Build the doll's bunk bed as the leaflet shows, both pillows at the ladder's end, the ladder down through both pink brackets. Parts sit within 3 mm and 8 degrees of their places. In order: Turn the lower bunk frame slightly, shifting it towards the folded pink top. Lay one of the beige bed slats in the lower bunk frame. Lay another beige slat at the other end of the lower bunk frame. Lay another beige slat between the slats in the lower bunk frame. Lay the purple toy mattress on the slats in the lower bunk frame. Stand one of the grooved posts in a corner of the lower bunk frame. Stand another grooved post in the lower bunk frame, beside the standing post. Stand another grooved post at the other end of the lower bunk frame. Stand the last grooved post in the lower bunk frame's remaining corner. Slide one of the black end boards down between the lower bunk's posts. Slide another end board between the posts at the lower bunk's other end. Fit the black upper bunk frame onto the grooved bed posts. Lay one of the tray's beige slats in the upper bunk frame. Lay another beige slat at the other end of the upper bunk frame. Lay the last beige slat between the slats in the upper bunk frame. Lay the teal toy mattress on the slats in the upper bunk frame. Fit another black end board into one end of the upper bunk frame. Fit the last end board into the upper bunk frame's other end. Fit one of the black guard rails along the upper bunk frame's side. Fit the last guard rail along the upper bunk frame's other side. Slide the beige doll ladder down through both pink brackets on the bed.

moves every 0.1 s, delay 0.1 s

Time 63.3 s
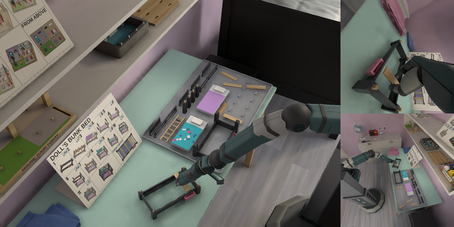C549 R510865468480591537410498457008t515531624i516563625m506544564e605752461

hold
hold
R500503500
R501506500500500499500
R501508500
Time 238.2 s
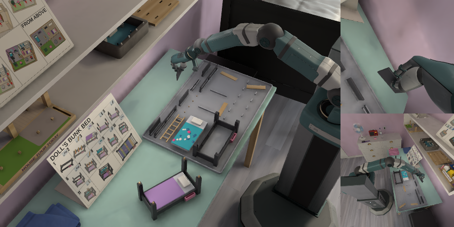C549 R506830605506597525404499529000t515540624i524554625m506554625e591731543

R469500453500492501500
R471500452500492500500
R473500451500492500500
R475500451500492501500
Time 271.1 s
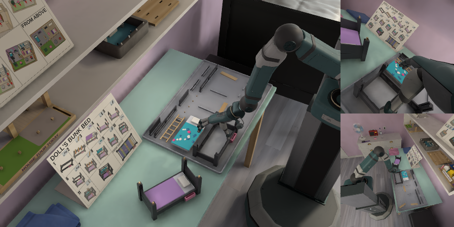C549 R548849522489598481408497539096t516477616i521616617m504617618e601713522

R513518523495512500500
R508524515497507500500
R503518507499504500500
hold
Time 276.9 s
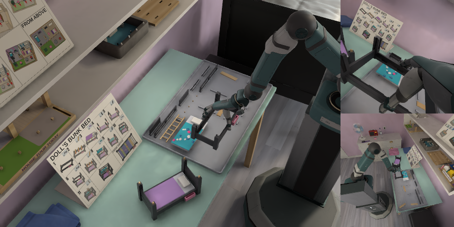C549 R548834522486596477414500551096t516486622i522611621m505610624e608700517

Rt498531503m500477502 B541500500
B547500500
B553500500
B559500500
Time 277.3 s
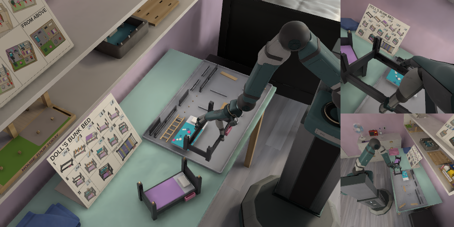C549 R537834505486596477414500551096t516486622i522611621m505610624e597700500

Rt498530503i499468506 B563500500
B566500500
B569500500
B571500500
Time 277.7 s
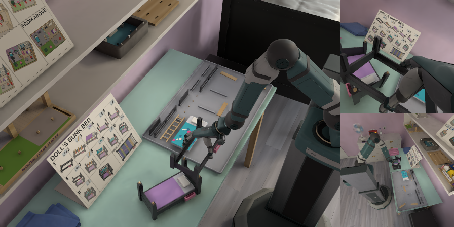C549 R522834481486596477414500551096t516485622i522611621m505610624e582700476

Rt498529503m500476503 B572500500
B571500500
B570500500
B569500500
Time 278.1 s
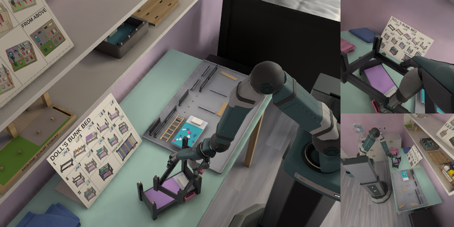C549 R506834455486596477414500551096t516485622i522611621m505610624e566700450

B567500500
Rt497528503 B562500500
B558500500
B553500500
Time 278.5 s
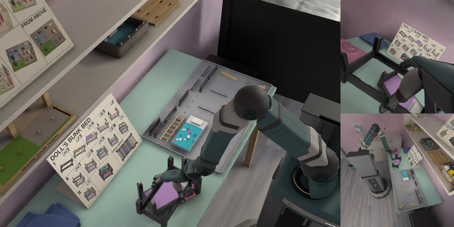C549 R491834431486596477414500551096t516485622i522611621m505610624e552700426

B547500500
B540500500
B533500500
Rt498528503i498467506m500475502 B526500500
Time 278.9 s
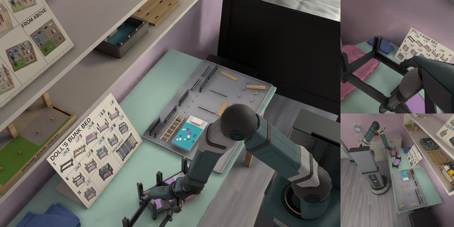C549 R482834416486596477414500551096t516485622i522611621m505610624e542700411

B519500500
B511500500
hold
hold
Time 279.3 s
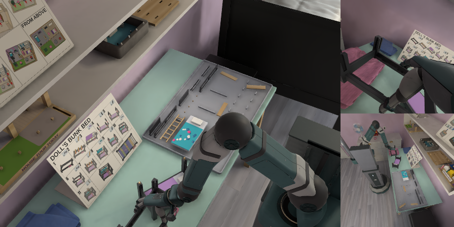C549 R479834411486596477414500551096t516485622i521611621m504610625e539700406

hold
hold
R506501518500505500500
R513502538499510500500
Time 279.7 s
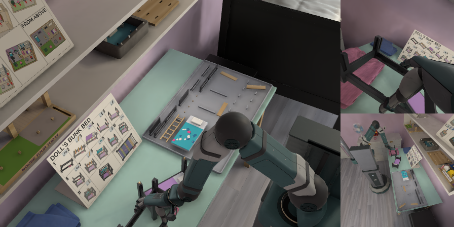C549 R480834414486596477416500554096t516485622i521611621m504610625e540700408

R517502545499512499500
R517503545500511499500
R516503545500511499500
R516503546500512499500i500466506m501474502
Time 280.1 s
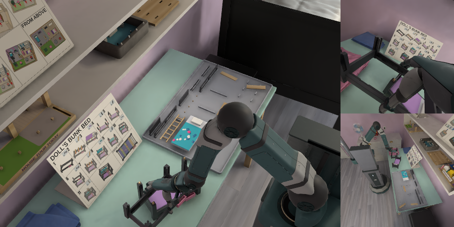C549 R487835433483596479426502567096t516485622i521611621m504610625e543700418

R516503547500512500500
R517502547500512500500
R517502546500512499500
R516502543500511499500
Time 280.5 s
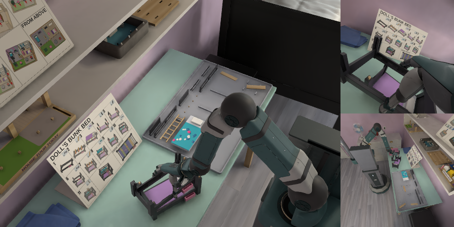C549 R494837452480596481439503579096t516485622i522610621m505610625e546702428

R510501528500507500500
R505500511
hold
R501500501
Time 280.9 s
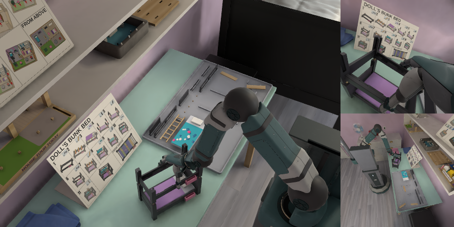C549 R496837459479596482444503583096t516485622i522610621m505610625e548702431

R500497501
R500485500
R500474498
R500479499
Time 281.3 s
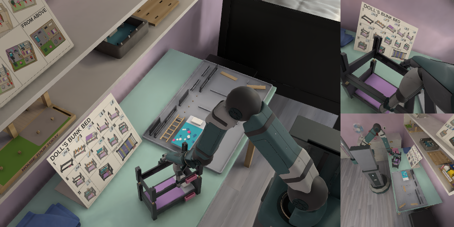C549 R496831459478596482444503583096t516485622i522610621m505610625e551698429

hold
hold
hold
B501500500
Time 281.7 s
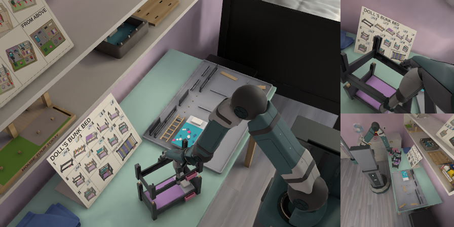C549 R496830459479596482444503583096t516485622i522610621m505610625e552697428

B507500500
B515500500
Rt499529503i498466506m499475502 B517500500
B510500500
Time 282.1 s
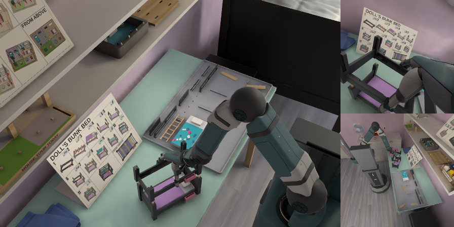C549 R493830454479596482444503583096t516485622i522610621m505610625e550697424

hold
hold
hold
hold
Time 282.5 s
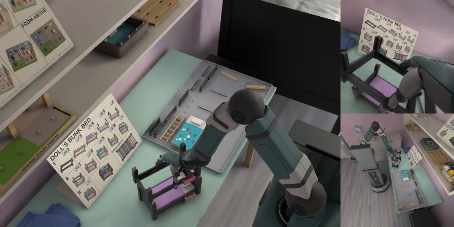C549 R493830454478596482444503583096t517485622i521611621m504609625e549697424

hold
hold
hold
Rt496529503i500465506m501476502
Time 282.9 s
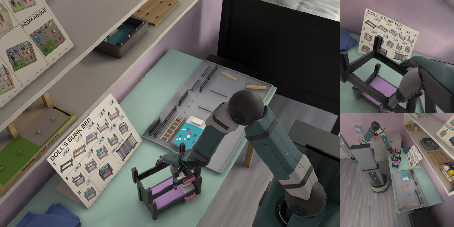C549 R493830454479596482444503583096t517485622i521611621m504609625e549697424

hold
R501500502
R506505510501501499500
R510510516502501499500
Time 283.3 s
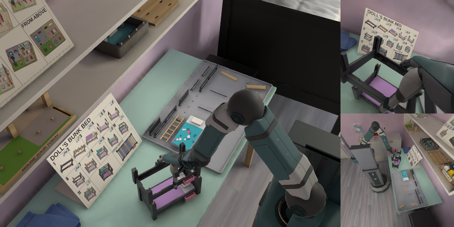C549 R494831456479596483445503583096t516485622i522610621m505610625e549698425

R507515513502501499500
R503517506
R501511502
hold
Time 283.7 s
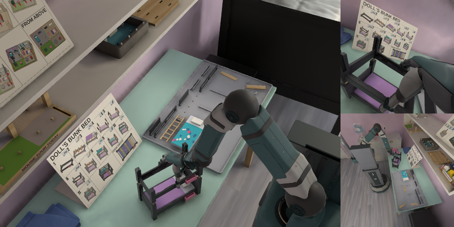C549 R496837459480597485445502584096t516485622i522610621m505610625e547702429

R501500500
hold
hold
R500502500
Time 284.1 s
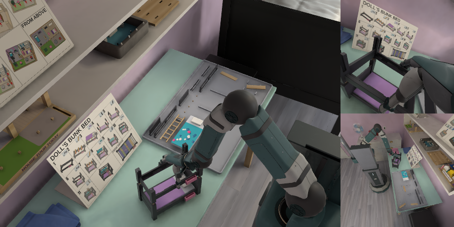C549 R496837459480597485445502584096t516485622i522610621m505610625e547702429

R500504499501500500500
R500505499
R500505500
R500505500500500500500
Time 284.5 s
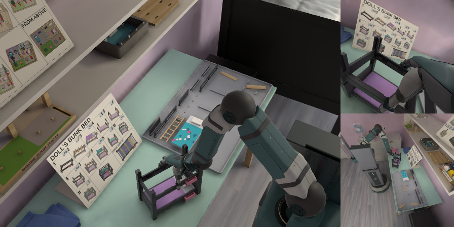C549 R496839459480597485445501583096t516485622i522610621m505610625e546704430

R500506500
R500506500
R500505500
R500503500
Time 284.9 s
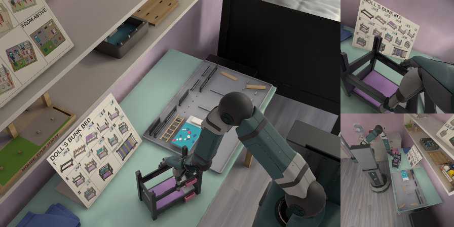C549 R496842459480597485445501583096t516485622i522610621m505609625e544706431

hold
R501502500
hold
Rt498522504i499473506m500482502
Rt499507502i500491503m500494501
Rt500499499i500501499m500501499
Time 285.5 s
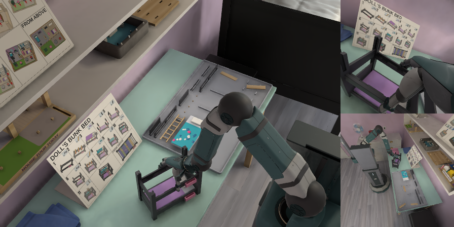C549 R496842459480597485445502583096t516484621i522611621m505609625e544706431

Rt500498498i500503498m500503498
Rt500495497i500505497m500505497
Rt500492496i500508495m500509494
Rt497495497i499507495m499506495
